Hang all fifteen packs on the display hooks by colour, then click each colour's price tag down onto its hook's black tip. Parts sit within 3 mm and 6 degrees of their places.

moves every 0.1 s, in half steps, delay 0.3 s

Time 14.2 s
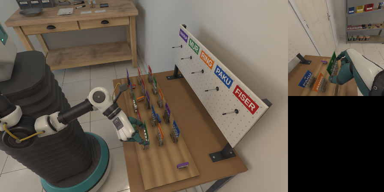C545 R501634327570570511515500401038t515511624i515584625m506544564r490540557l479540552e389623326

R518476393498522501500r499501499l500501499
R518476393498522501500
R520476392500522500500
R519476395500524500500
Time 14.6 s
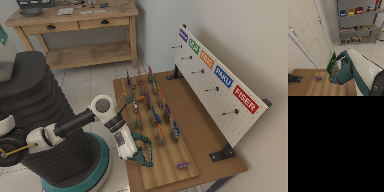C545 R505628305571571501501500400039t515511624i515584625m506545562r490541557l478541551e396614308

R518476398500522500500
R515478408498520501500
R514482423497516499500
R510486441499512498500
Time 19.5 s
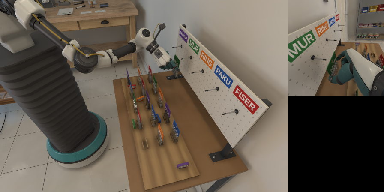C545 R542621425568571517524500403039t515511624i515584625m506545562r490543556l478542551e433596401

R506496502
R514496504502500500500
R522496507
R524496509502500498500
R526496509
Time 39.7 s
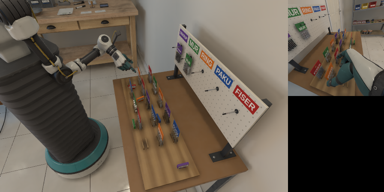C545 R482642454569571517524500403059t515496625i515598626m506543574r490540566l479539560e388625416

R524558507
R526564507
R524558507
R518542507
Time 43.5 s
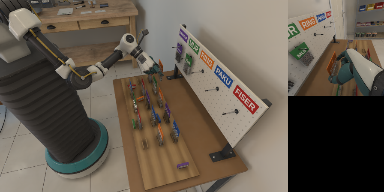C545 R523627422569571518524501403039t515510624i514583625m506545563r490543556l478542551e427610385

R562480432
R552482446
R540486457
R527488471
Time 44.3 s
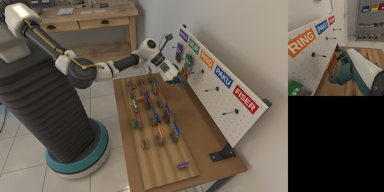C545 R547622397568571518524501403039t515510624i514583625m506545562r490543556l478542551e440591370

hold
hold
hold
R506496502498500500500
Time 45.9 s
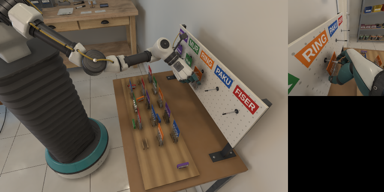C545 R563621398568571517524500403039t515510624i515583625m506545562r490543556l478542551e446592391

hold
hold
hold
hold
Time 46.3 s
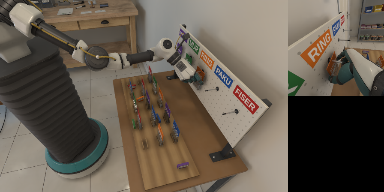C545 R566622399568571517524500403039t515510624i515583625m506545562r490543556l478542551e448591396

hold
R494494498
hold
hold
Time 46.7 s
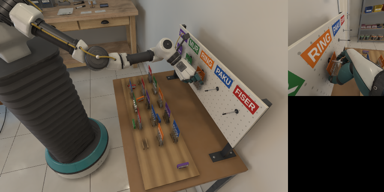C545 R566622399569571517524500403039t515510624i515583625m506545562r490543556l478542551e448591396

hold
R496496500t501512499i500488499
Rt501500500i500499500
Rt500498500i500502500
Rt500496500i501504500
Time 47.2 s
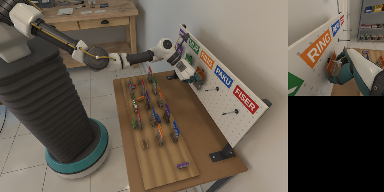C545 R565622399569571517524500403039t515510624i515583625m506545562r490543556l478542551e448591395

Rt499490500i500510500m500500502r500499502l500499501
Rt499487500i500514500m500497505r501496503l501497503
R486496498t500491500i500510500m500500508r500499505l500498504
R472494493i500504500m500500508r500499504l501498506
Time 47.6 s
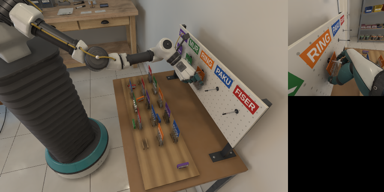C545 R565622399569571517524500403044t515507624i515586625m506545562r490543556l478542551e448591395

R446494486i500499500m500500507r500500507
R427494481l501500504
R411496481m500500502
R405498483l500500502
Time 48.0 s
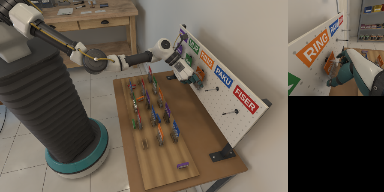C545 R562622398569571517524500403060t515496625i515598626m506544571r490541561l478539556e446592392

R400504494r500500501
R392514512
R389522528
R389526538
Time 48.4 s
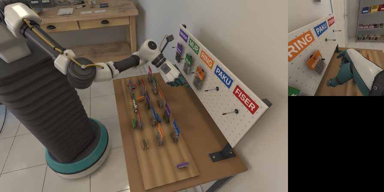C545 R545622394569570517524500403059t515496625i515597626m506544574r490540566l479539559e440590369

R390526544
R392528546
R392528546
R392528546
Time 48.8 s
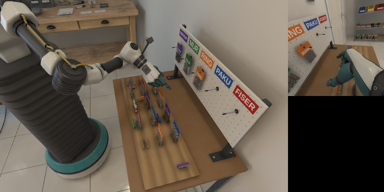C545 R524626400569571517524500403059t515496625i515597626m506544574r490540566l478539560e435583355

R392528546
R394530546
R396528544
R402526543
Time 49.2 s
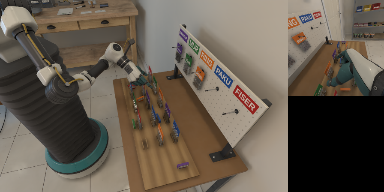C545 R502632408569571517524500403059t515496625i515597626m506544574r490540566l478539560e421601359

R413524537
R429518532
R445514524
R461510519
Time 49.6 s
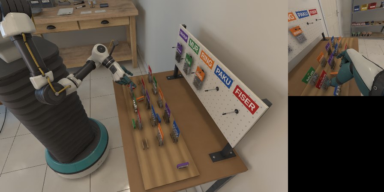C545 R482638417568571517524500403059t515496625i515597626m506544574r490540566l478539560e398618371

R476506511
R486502508
R492500506
hold
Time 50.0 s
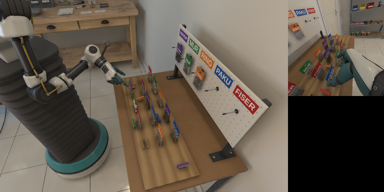C545 R471641421569571517524500403059t515496625i515597626m506544574r490540566l478539560e382623379

hold
hold
hold
hold
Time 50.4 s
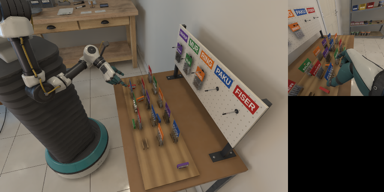C545 R470641421569571517524500403059t515496625i515597626m506544574r490540566l478539560e379624381

R502498504
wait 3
R504508504
R510522506
R518544509
R524560509
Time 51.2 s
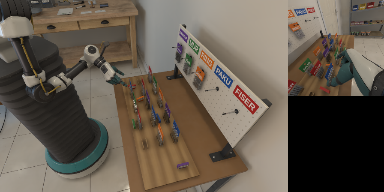C545 R470641422569571517524500403059t515496625i515597626m506544574r490540566l478539560e380624381

R528566509
R526558509
R518546507
R512532504
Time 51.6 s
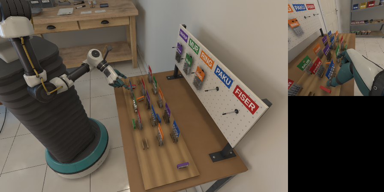C545 R474650423569571517524500403059t515496625i515597626m506544574r490540566l478539560e381624382

R506518504
R504508504
R500502502
hold
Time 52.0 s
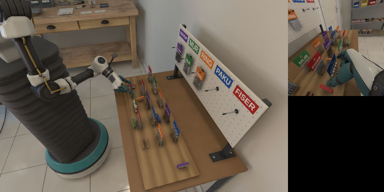C545 R478660424569571517524500403059t515496625i515597626m506544574r490540566l478539560e384624384

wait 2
R498500500t500505500i500495500
Rt500511500i500489500
R498500500t500511500i500489500
Rt500510500i500489500
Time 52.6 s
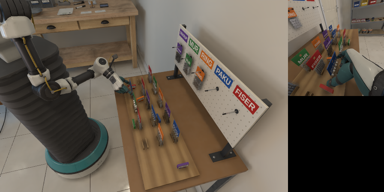C545 R479661424569571517524500403059t515496625i515597626m506544574r490540566l478539560e384624384

Rt500501500i500499500
Rt500507500i500493500m500500499r500500499l501500499
Rt500515499i501485499m500500497r500500497l501500497
R500496502t501522498i502479498
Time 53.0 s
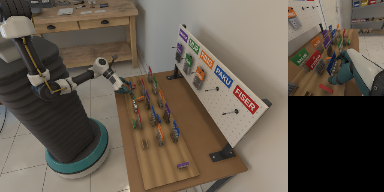C545 R478662423569571517524500403042t515507625i515585626m506544574r490540566l478539560e384624384

R500486502t501520498m500500497r500500497
R500472502t502522497i502477497m500500497r500500497l501500497
R500448502m500500497
R502426502m500500497r500500497
R514406496m500500497r500500497l500500498
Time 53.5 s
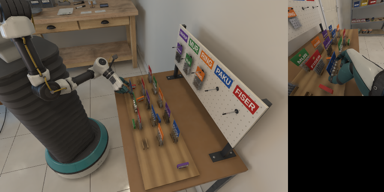C545 R479661423569571517524500403039t515510625i516583626m506544571r490540563l479539557e384624384

R530396489
R555406478m500500497r500501497l500501498
R577424469
R593446463
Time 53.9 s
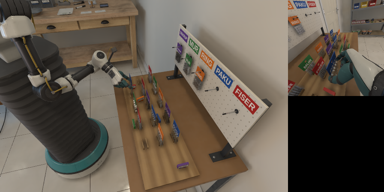C545 R479648423569571517524500403038t516510624i515583626m506544567r491540560l479539554e387624382

R599462459m500501498r499501499l500501499
R602474456
R602476454
R600478451r500501499l500501499
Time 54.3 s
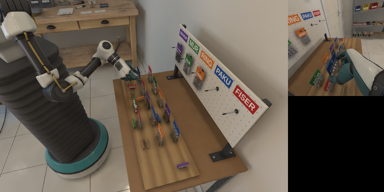C545 R494633417568571517524500403038t516510624i515583626m506544564r491541557l479540552e408615372

R598478447
R596476443
R592476439
R584476437
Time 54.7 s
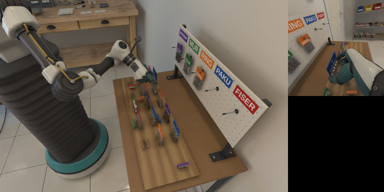C545 R515629407569571517524500403039t516510624i515583626m506545563r490541557l479541551e427598362

R574478437
R560478444
R546480454
R529484465
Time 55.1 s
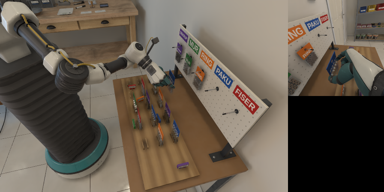C545 R534625395568571517524500403039t516510624i515583626m506545563r490542556l478542551e437582357

R519488477
R510492486
R504492492
hold
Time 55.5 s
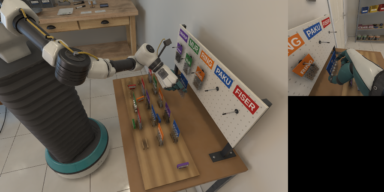C545 R545622385569571517524500403039t516510624i515583626m506545563r490542556l478542551e442572355

hold
R496496500
hold
hold
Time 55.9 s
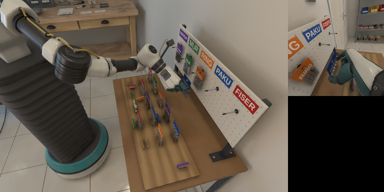C545 R546621383569571517524500403039t516510624i515583626m506545563r490542556l478542551e442570355

hold
hold
R494494500
hold
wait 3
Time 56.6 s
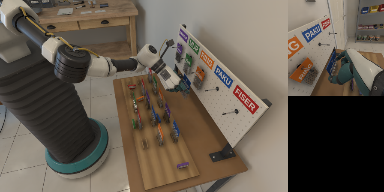C545 R546621383569571517524500403039t516510624i515583626m506545563r490542556l478542551e443569355

B497496500
B491490500
B486484500
B482479500
B479475501
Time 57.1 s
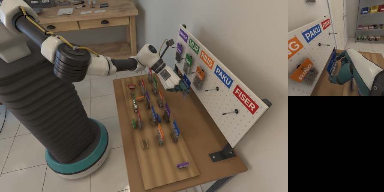C545 R546621383569571517524500403039t516510624i515583626m506545563r490542556l478542551e443568354

B479476501
B482479500
B486484500
B492490500
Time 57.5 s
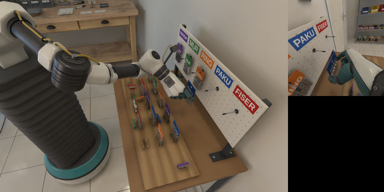C545 R549621370568571517524500403039t516510624i515583626m506545563r490542556l478542551e445569344

hold
hold
hold
hold
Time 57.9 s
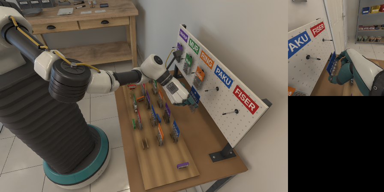C545 R551621362569571517524500403039t516510624i515583626m506545563r490542556l478542551e448568335

hold
hold
hold
hold
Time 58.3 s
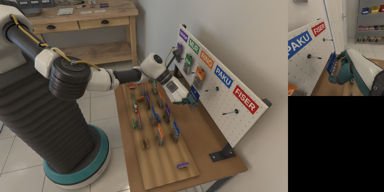C545 R551621364569571517524500403039t516510624i515583626m506545563r490542556l478542551e448568335

hold
R506492502
R516494505
R522496507
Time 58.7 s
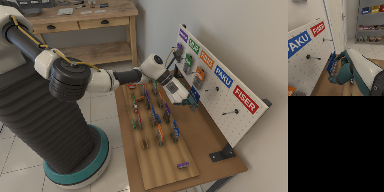C545 R551621363569571517524500403039t516510624i515583626m506545563r490542556l478542551e448568335

R522496509
R516496507
R508496506
hold
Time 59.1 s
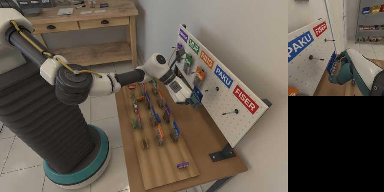C545 R555621364568571517524500403039t516510624i515583626m506545563r490542556l478542551e446577338

hold
hold
R506496500
R516498503500502498500
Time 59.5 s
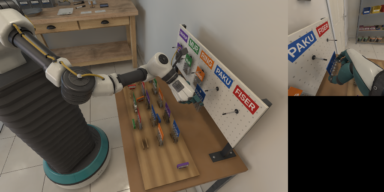C545 R557621365568571517524500403039t516510624i515583626m506545563r490542556l478542551e446582343

R522498505
R522498509
R526494509498500500500
R530494509
R536496509
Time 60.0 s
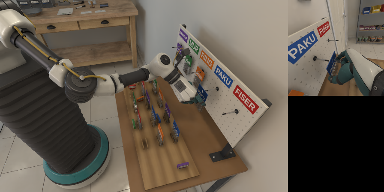C545 R560621365569570517523500403039t516510624i515583626m506545563r490542556l478542551e447586348

R540496511
R534496511
R526496509
R514498505
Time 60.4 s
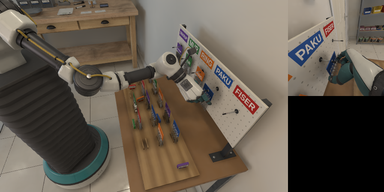C545 R566621366569571516523499403039t516510624i515583626m506545563r490542556l478542551e450590359

R506500502
R498498500
hold
hold
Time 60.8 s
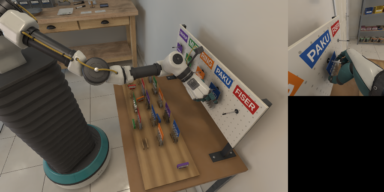C545 R573621368569571516523499403039t516510624i515583626m506545563r490542556l478542551e453589371

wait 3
R496496500t501511499i501488499
Rt499500500i500499500
Rt500498500i500502500
Rt500496500i500504500
Rt500490500i500510500m500499503r500499502l500499501
R494496500t500487500i500514500m500499507r500497503l500498505
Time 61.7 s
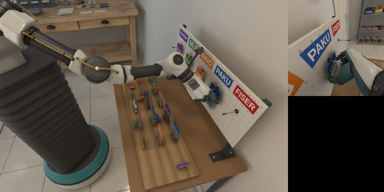C545 R573622368569571516523499403041t515509624i516584626m506545563r490542556l478542551e454589372

R486496497t500490500i500510500m500498508r500499506l500499504
R472494493t500496500i500503500m500499507r500499504l501498504
R450492486i500499500m500500505r500500503l501499504
R433492482r500500502l501499504
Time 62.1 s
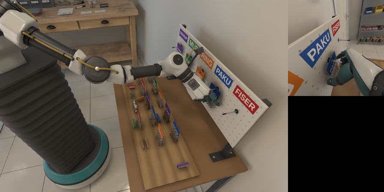C545 R573622368569571516523499403058t515498625i515597626m506544567r490540558l478540553e454589372

R427496483r500500502
R432498486r500500502
R438500488r500500502l500500501
R442502492r500500502
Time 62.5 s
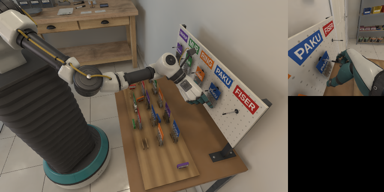C545 R563622366569570516523499403060t515496625i515598626m506543574r490540563l479539558e449590357

R438516498498498504500
R434530506498496506500
R427548517496494508500
R423556527496492508500
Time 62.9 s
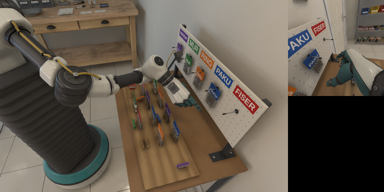C545 R551623364569570516523499403060t515496625i515598626m506543574r490540565l479539559e446578338

R415560537496490506500
R408552543496490504500
R402538548498492504500
R400522552500494502500
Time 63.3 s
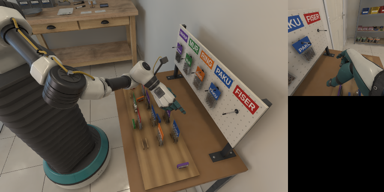C545 R537633367565574517528497404060t515496625i515598626m506543574r490540566l479539559e443573332

R400510554500494500500
R396506556
R396502556502500498500
R396500554504502496500
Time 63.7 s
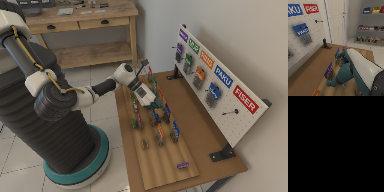C545 R517640377563575519533497406060t515496625i515598626m506543574r490540566l479539559e433586330

R400498548506506496500
R406498541504508496500
R421498531504510494500
R435500524504510496500
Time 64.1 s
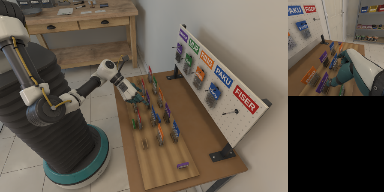C545 R496641387564574520533498406060t515496625i515598626m506543574r490540566l479539559e415604335

R453500516504508496500
R468500511
R480502505500502498500
R488500506500502500500
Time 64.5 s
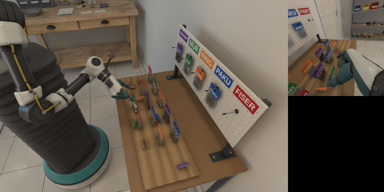C545 R481641393568571518526500403060t515496625i515598626m506543574r490540566l479539559e396617346

R494500504
hold
hold
hold
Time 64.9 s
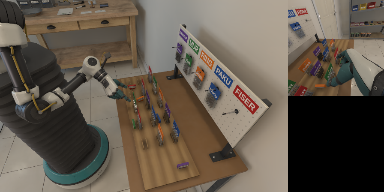C545 R477641393569571517524500403060t515496625i515598626m506543574r490540566l479539559e389619349

hold
R500498504
R502500504
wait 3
R504508504
R510520506
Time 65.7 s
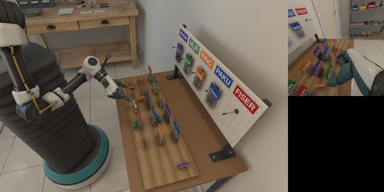C545 R477642394568571517524500403060t515496625i515598626m506543574r490540566l479539559e389619350

R518542509
R524558511
R528564511500500498500
R524558509
R518546507500500500500
